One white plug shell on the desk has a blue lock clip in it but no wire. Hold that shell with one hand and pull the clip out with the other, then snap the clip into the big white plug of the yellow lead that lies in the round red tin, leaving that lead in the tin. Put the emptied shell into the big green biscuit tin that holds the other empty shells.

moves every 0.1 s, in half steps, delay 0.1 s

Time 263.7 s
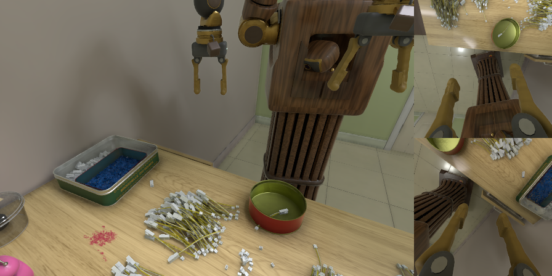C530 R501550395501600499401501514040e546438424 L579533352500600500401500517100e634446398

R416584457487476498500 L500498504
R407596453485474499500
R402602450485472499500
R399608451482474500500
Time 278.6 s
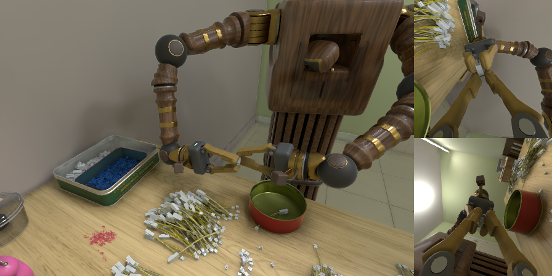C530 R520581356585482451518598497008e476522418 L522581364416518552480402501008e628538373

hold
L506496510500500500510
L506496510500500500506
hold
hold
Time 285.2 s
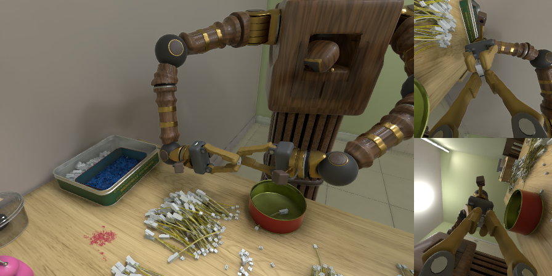C530 R520581356585482451519598497007e476521418 L522580364416519550478402500008e629537372

hold
L504496509500500500510
L504496509500500500506
hold
hold
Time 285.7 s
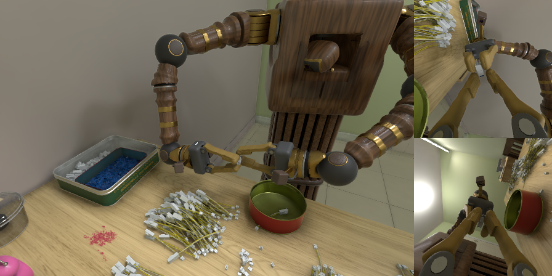C530 R520581356585482451518598497007e476521418 L522580364416519551478402500014e629537372

hold
hold
hold
L507496508498500499500
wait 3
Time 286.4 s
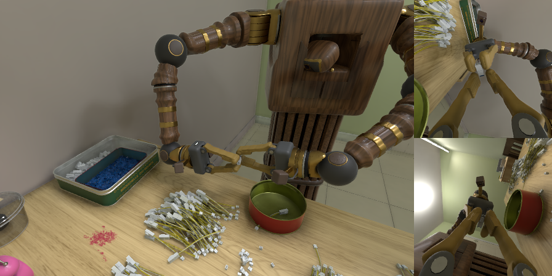C530 R520581356585482451519598497007e476521418 L522581364416519550478402500014e629537372

hold
L504496509500500500486
hold
hold
hold
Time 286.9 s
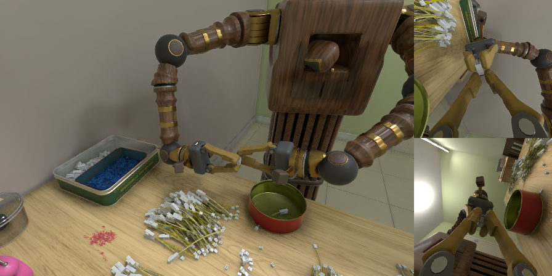C530 R520581356585482451518598497007e476521418 L522581364416519551478402501007e629537372

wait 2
L505496512
L507496517
L509494522
L509494527500500500500
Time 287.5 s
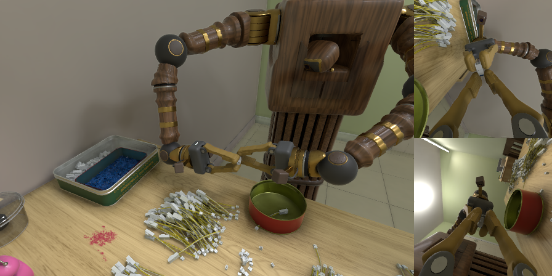C530 R520581356585482451519598497007e476521418 L522581365416519550478402501007e630537372

L510494532
R496498498 L510494537
L510494541
L510496530
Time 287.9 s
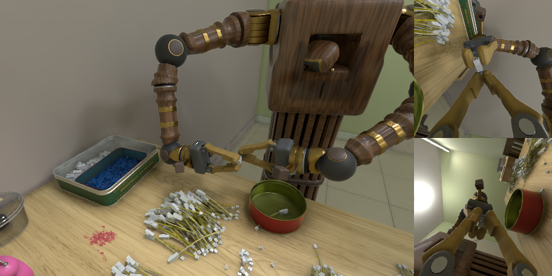C530 R520581356585482451519598497007e476521418 L523580368416519550478402500000e634536370

L510496530
L509498527
hold
hold
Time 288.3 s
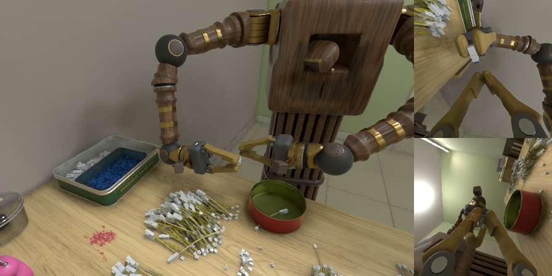C530 R520581356585482451519598497007e476521418 L524580372416519550478402501000e636536369

hold
hold
R503496504 L503498499500500500516
L503496495
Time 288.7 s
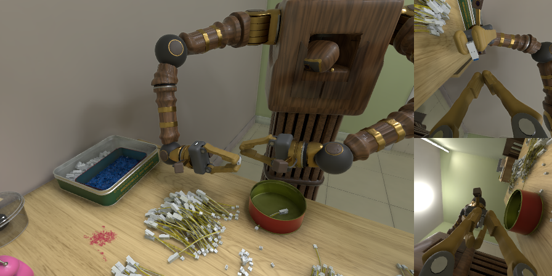C530 R520581356585482451519598497007e476521418 L524580372416519550478402500000e636536369

L502496487
L500496482
L499498475
L499498475
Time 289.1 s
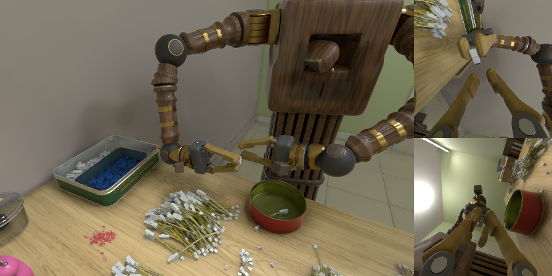C530 R520581356585482451518598497007e476521418 L524580369416519551478402500016e634536370

L498498477
L496498482
L494498490
L495498497
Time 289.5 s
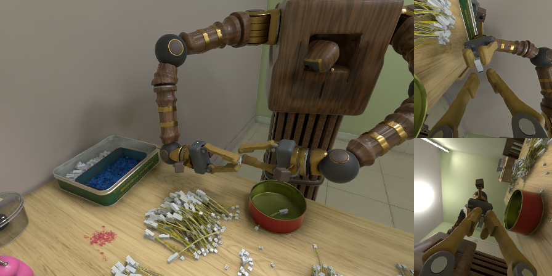C530 R520581355585482451518598497007e476521418 L523580365416519551478402500016e631537371

hold
hold
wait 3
L504496506
hold
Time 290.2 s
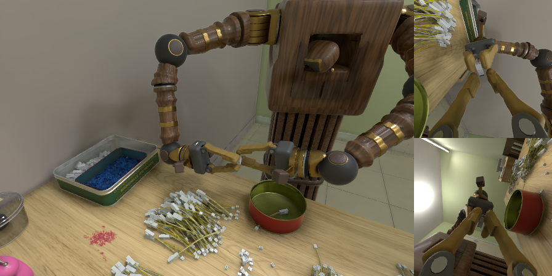C530 R520581356585482451519598497007e476521418 L522580364416519550478402500016e629537372

hold
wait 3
L507494508
hold
hold
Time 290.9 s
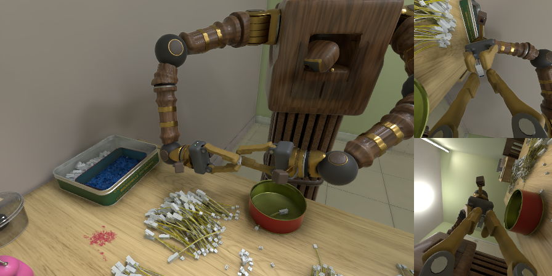C530 R520581356585482451519598497007e476521418 L522580364416519550478402500016e630537372

L505496507
hold
hold
L504496509501500498484
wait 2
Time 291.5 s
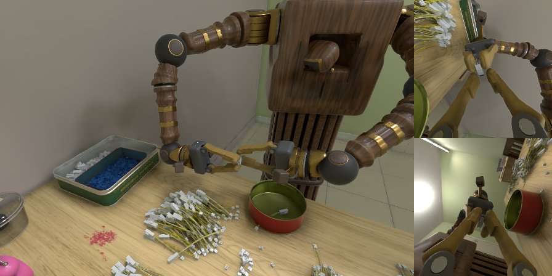C530 R520581355585482451519598497007e476521418 L522580364416519550478402500013e630537372

hold
hold
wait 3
L505496512
L506496514
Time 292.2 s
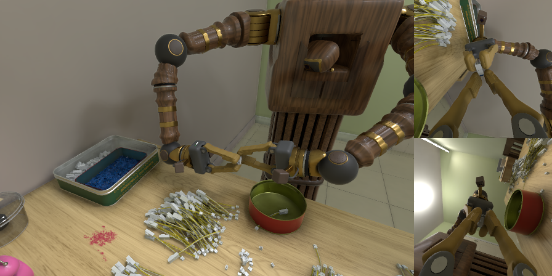C530 R520581356585482451519598497007e476521418 L522580364416519551477403500007e630536372

L508496520
L507496522
L507496522
hold
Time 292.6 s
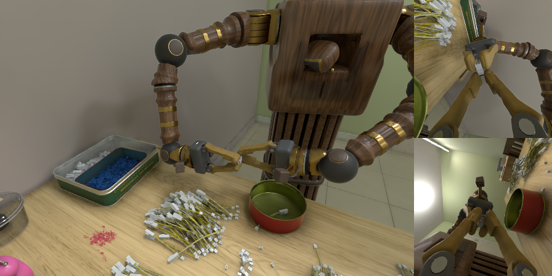C530 R521581356586482451519598497007e476521418 L522580365415520550477403500007e631536371

hold
hold
hold
hold
